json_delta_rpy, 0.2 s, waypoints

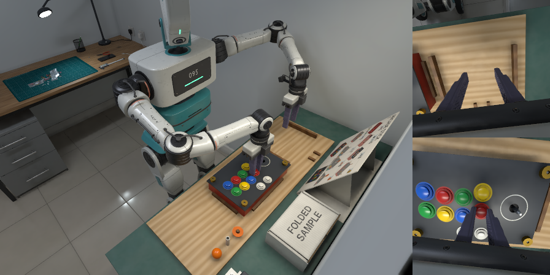R 462 16 885, 0 0 -100, 8 100 0, 23. L 421 340 921, 0 0 -100, 1 100 0, 60. Base. Camera 813 -587 1681, -54 51 -67, 72 70 -4

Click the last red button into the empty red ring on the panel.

{"right": {"position": {"x": -0.1, "y": 0.3, "z": -18.8}, "rotation": {"roll": -0.3, "pitch": 0.5, "yaw": -0.1}, "grip": 0.00}, "left": {"position": {"x": 1.5, "y": 0.3, "z": -1.0}, "rotation": {"roll": -0.2, "pitch": 0.2, "yaw": -0.2}, "grip": 0.48}, "base": {"forward": 0.0, "left": 0.1, "turn_left": 0.0}}
